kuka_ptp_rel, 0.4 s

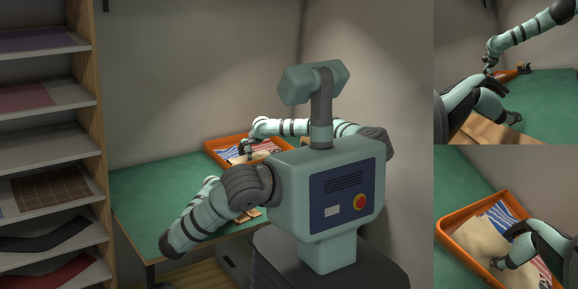R joints 79 39 -71 59 69 -59 65, 707 -177 43, 0 0 -100, 100 -1 0, 45, tips 13 10 105, 18 68 105, 3 67 105. L joints 34 34 -42 111 65 -37 34, 443 -31 69, -10 -70 -71, -79 49 -38, 45, tips 13 -11 105, 18 -68 106, 3 -68 105. Torso joints 197. Base. Camera -845 845 1013, 78 -44 -44, -48 -87 2

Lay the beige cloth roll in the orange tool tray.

R: PTP_REL {A1 0.16, A2 0.10, A3 0.10, A4 0.07, A5 0.21, A6 -0.23, A7 -0.05}
R: GRIP(44.7)
L: GRIP(44.7)
